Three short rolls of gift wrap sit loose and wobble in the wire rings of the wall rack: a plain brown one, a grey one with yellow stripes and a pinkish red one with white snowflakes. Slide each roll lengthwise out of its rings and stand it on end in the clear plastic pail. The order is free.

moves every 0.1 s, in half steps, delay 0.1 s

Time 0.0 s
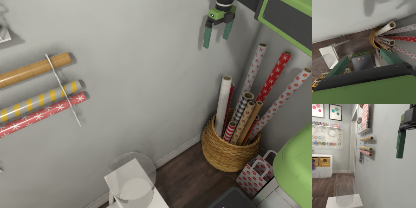C548 R564627457500600500583500556110e571560433

hold
R485500494500502504500
R464500484499508512500
R434498472498514520500
R413494462496520529500
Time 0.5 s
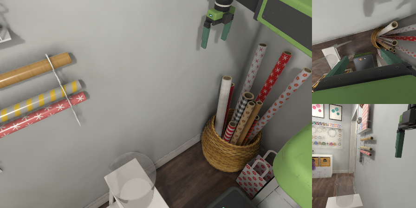C548 R558626454494600500585505553110e570560431

R393490453494522533500
R382484446490526535500
R376480439488526536500
R371476437484528536460
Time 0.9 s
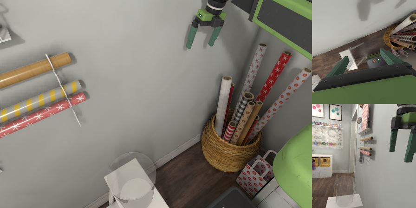C548 R539624445474597498589524539110e565560424

R373472435482528534460
R373470435482530532460
R375468433480530531460
R375466433479530529471
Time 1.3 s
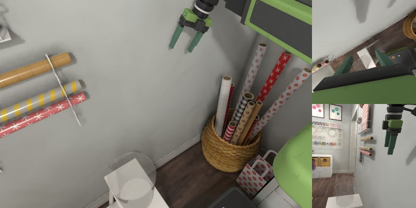C548 R516620434456590494588544520065e557560416

R375466433477530527500
R377466433477530525500
R377466433475530523500
R377466433474530521500
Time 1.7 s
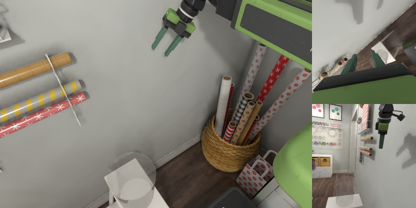C548 R495614422443581492582557497050e547560407

R377466435474530519500
R377466435474532519500
R379466434474532519500
R379466434474532519500
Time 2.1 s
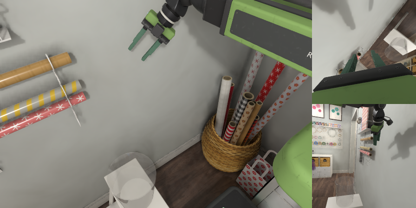C548 R473609410433573492572563473050e535560397

R379464436474532519500
R378464439474532519500
R382464442474530519500
R390466445476528517500
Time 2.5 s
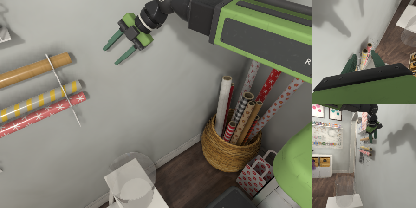C548 R452603399424565495559564450050e522560387

R406468453480524517500
R423472463484520514500
R446480474489512509500
R472488487493506507500
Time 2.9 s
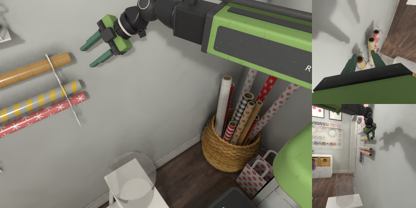C548 R438599392419559498546562436050e512560379

hold
hold
hold
R496500500500500500500
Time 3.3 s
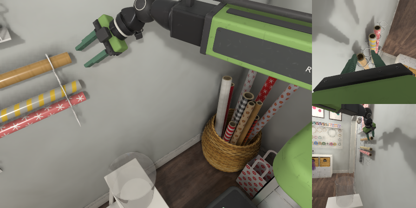C548 R437598392418557498545561435050e512560379

R476504505498500498500
R457508507496502497500
R440510507493502495500
R436510502491502495500
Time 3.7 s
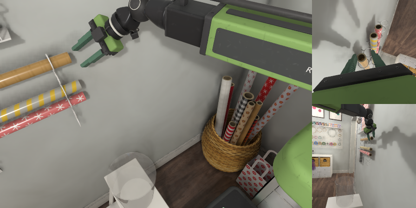C548 R430599392419559497546559433050e505560381

R438506488
R442502475498500498500
R452500470
R463500474
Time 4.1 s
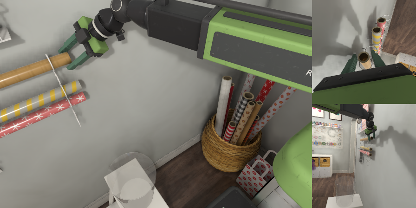C548 R420600389420560496547557432050e495560379

R478500485
hold
hold
R500498500500500500460
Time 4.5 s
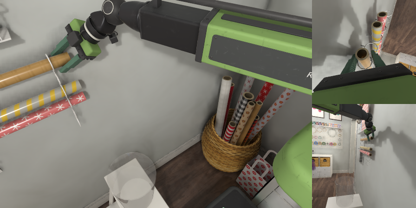C548 R417600387420560496547557432050e492560378

R500500502500500500460
R500500502500500500460
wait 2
R500500500500500500460
hold
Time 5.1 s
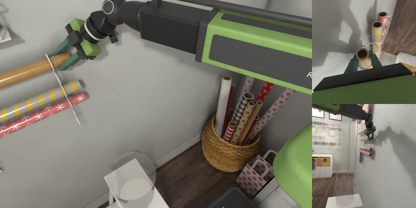C548 R417600387420560496546557432034e492560378

hold
hold
hold
R522496515502500502500
R549494534504500503500
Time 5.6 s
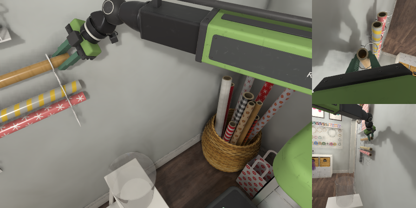C548 R418600388420560496547557432032e493560378

R577492553505500505500
R592492563504500503500
R603494570
R608496575502502502500
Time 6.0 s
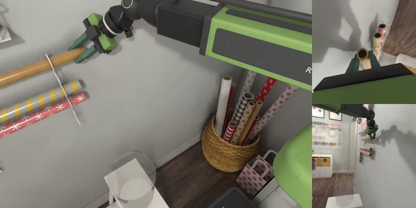C548 R433599398419559497546560434032e507560385

R610498577
R610498577
R610500575
R610500575
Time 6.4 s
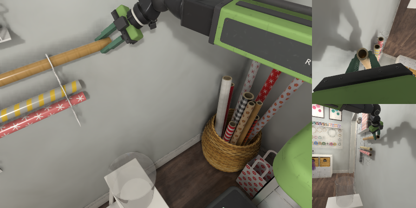C548 R453599412419558498545561434032e525560395

R610500575
R610500577
R610500577
R610500577
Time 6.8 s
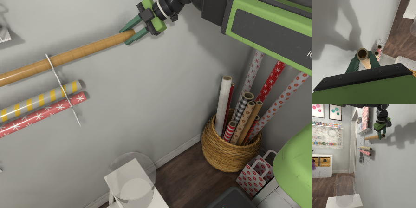C548 R472599425419558498545561435032e541560406

R610500575
R610500575
R608500575
R606500576
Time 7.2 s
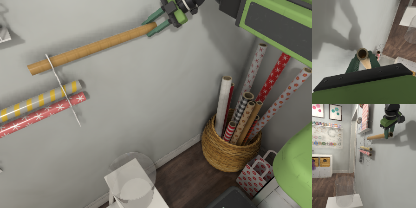C548 R492599438419558498545561434032e558560417

R599500570
R590500561500500500500
R565504540504496498500
R541508519510490497500
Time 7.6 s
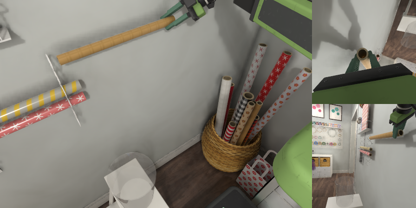C548 R508599449419559498546561435032e571560427

R511510495517484494500
R493512477522480495500
R479512462524474495500
R470512453526472495500
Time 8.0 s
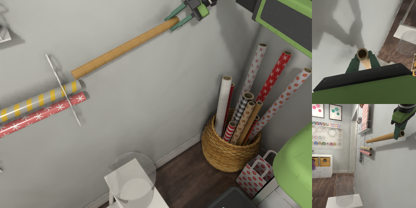C548 R508601446422562496555566449032e569560426

R464512450528470497500
R461512446530468496500
R459510445530468498500
R459508445528466499500
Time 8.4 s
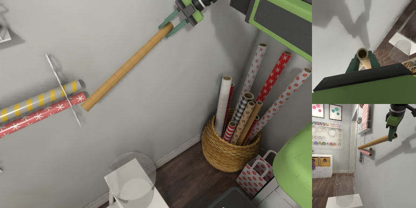C548 R502604437425566493565571474032e562560419

R457506445528466501500
R457504443528466501500
R456502441529466503500
R456500441529466503500
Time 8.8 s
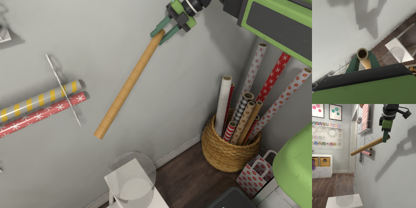C548 R494605427427568490568573502032e555560412

R454498439529466504500
R454498439529466504500
R456496439527466507500
R456494437527466507500
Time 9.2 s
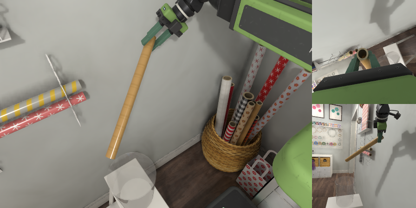C548 R486606416428568488563572530032e548560404

R456494437527466509500
R458494435527464509500
R457494433525464509500
R459492430525464509500
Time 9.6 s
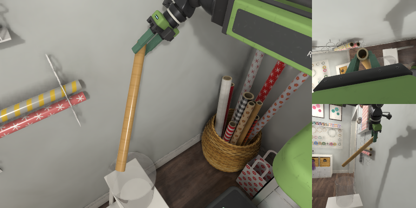C548 R478605405428568484551567554032e542560396

R459492430525464509500
R461492428525464509500
R461494426525464509500
R463496426524464511500
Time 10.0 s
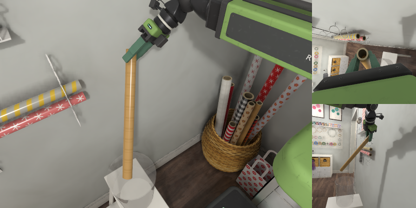C548 R471604392429567480533558574032e537560388

R465496426524464511500
R465496426524462511500
R465494426524462511500
R465494426524464511500
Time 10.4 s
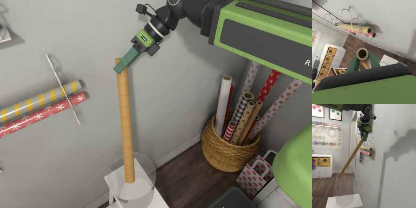C548 R465604379429566474511547588032e531560380

R469494427522466511500
R472494433520468512500
R477492444515472510500
R483494458511478509500
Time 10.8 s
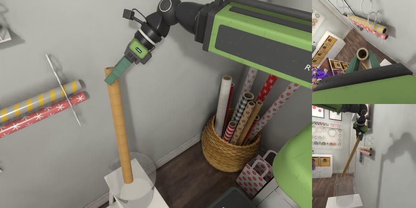C548 R460603367430565469490534593032e526560373

R491496475507488505500
hold
R500498496500498500500
hold
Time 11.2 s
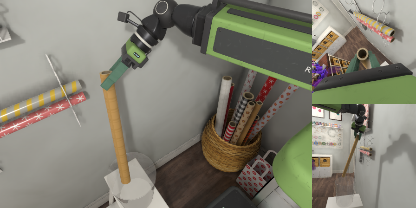C548 R458603363431564467484531594032e525560371

hold
hold
R500504500
R500514502e500512498
R500528502e500526498
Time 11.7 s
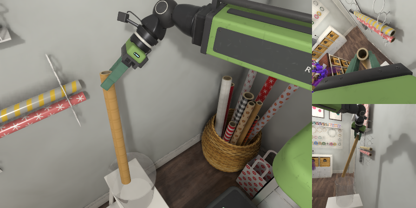C548 R458603363431564467484531594032e525561371

R500540500e500540500
R500552500500500500500e498548498
R500562500e496552497
R500568500e494554497
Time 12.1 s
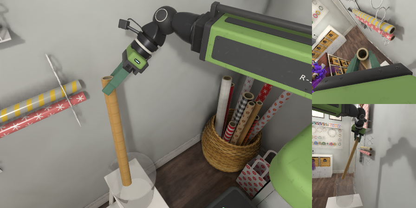C548 R458611363431565467484531594032e525569371

R500566500e496554499
R500564500e498554498
R500560500e498554500
R500560500e500554500
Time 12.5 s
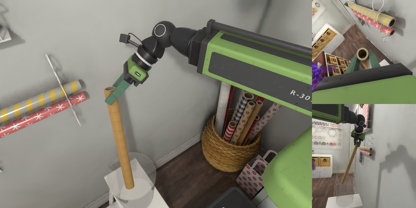C548 R458622363432566467484531594032e524579371

R500558500e500554500
R500562502e500554500
R500560502e500554500
R500562500e498554500
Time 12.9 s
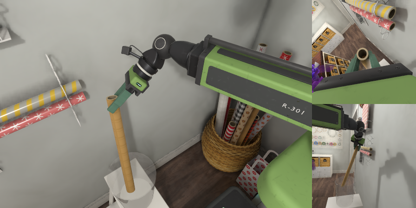C548 R458632363432566467484531594032e524589371

R500560500e500554500
R500558500e500554500
R500560500e500554500
R500562500e500554498
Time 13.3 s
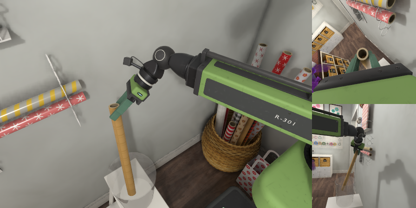C548 R458641363432566467484531594032e524599371

R500560500e500554500
R500556500e502554500
R502546500e506554501
R502534500e506542501
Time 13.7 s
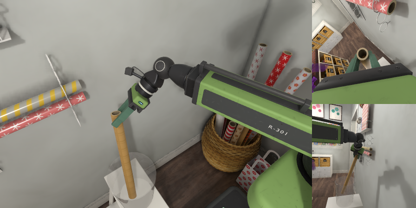C548 R458651363432565467484531594032e525609371

R500520502e502524502
R500508502
hold
hold
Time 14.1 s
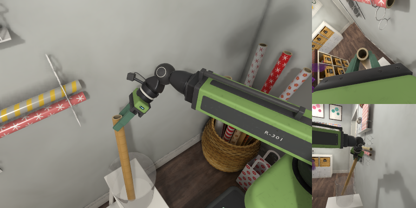C548 R458655363431564467484531594032e525612371

R491506475506494499500
R479512448514488498500
R468520421520482498500
R464522404524480497500
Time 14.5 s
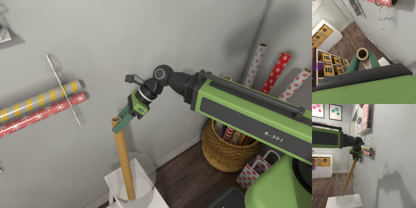C548 R456656358433567467480526594032e521612365

R463524394526476497500
R466524389528474497500
R470522391528474497500
R475520398526476497500
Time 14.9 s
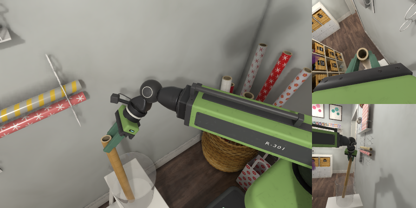C548 R450661340439573470467511594032e513612348

R483516411522480497500
R489514429518484498500
R496510448514488498500
R498508464510492499500
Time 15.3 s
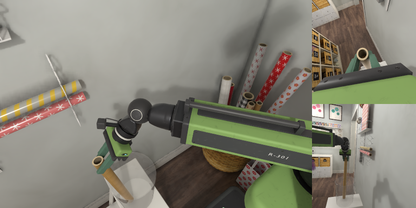C548 R447664325443578474456498590032e509612335

R500504480
hold
hold
hold
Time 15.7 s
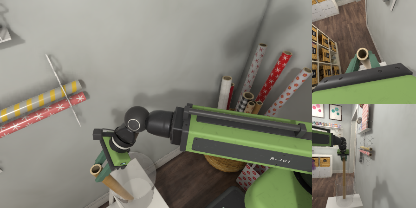C548 R447665321444579475454495589032e508612332

R500500500500500500532
hold
hold
hold
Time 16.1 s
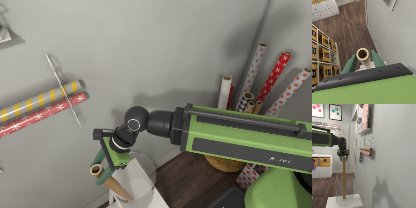C548 R447665321444579475454495589064e508612332

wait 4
R500496500
R500484500e498484500
R500468500e498468500
R500450500e502456502
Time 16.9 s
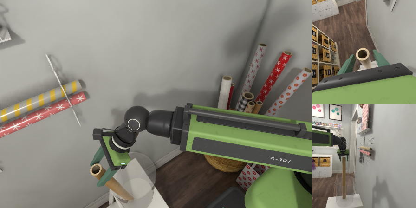C548 R447663321444579475454495589064e508609332

R500436500e506448503
R500432500e506446503
R500436500e504446501
R500438500e502446502
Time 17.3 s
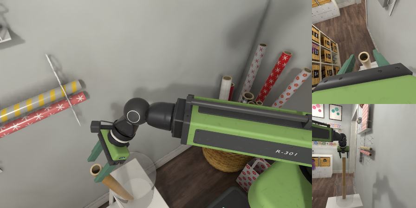C548 R447653321443578475454495589064e509600332

R500440500e500446500
R500440500e500446500
R500448500e494446499
R500462500e492456499
